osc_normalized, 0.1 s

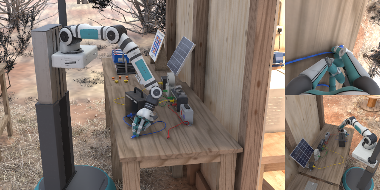R 544 -361 12, -34 -48 -81, -92 33 19, 32, tips 0 32 91, 11 -6 149, 5 12 149, -16 22 108, 18 6 106. Base. Camera 885 -2179 897, -16 93 -33, 99 17 -1

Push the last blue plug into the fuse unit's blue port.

[0.002, 0.001, 0.036, 0.000, 0.000, 0.000, 0.79, 0.000, 0.000, 0.000, 0.000, 0.000, 0.000, -0.007, -0.004, 0.003, 0.000, 0.000, 0.000, 0.000, 0.000, 0.000, 0.000, 0.000, 0.000]
